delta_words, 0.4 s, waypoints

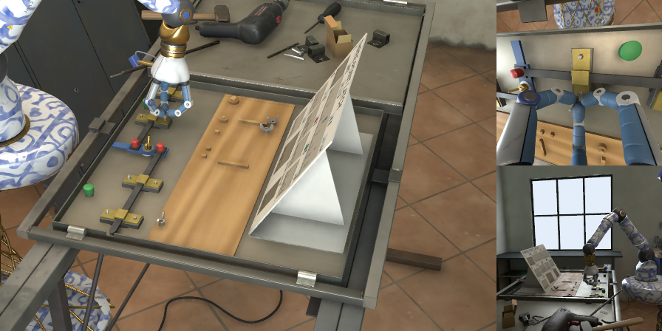R -182 1092 1625, -13 97 -22, 70 25 67, 8, tips 0 -14 133, 9 6 132, -9 5 131. Base. Camera 2024, 1 61 80, 100 -1 0

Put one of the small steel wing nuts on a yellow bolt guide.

R down 5 tipright 2 close 8t500509493i499494498m502495497
